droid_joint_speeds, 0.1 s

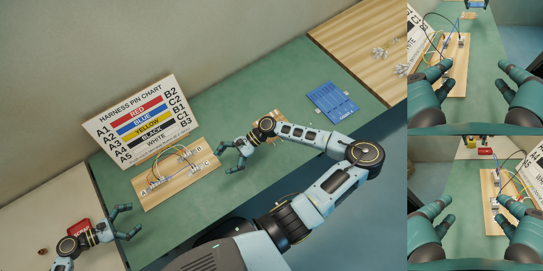R joints 0 97 -21 119 160 -56 -10, 361 -200 160, 1 91 -42, 100 -1 0, 70, tips 19 -43 129, 19 43 129, -19 43 129, -19 -43 129. L joints 7 93 -26 118 155 -58 -6, 364 200 159, 0 -91 -42, -100 0 0, 69, tips 19 43 129, 19 -43 129, -19 -43 129, -19 43 129. Torso joints 635. Base. Camera 123 -87 1056, 39 -11 -92, -51 -85 -12

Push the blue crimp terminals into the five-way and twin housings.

[0.00, 0.02, 0.00, 0.01, 0.02, 0.01, -0.02, 0.38, 0.000, 0.000, 0.000, 0.000, 0.000, 0.000, 0.000, 0.000, 0.000, 0.000, 0.000, 0.000, -0.01, 0.02, 0.00, 0.01, 0.02, 0.01, -0.02, 0.39, 0.000, 0.000, 0.000, 0.000, 0.000, 0.000, 0.000, 0.000, 0.000, 0.000, 0.000, 0.000, 0.000, 0.000, 0.000, 0.00]
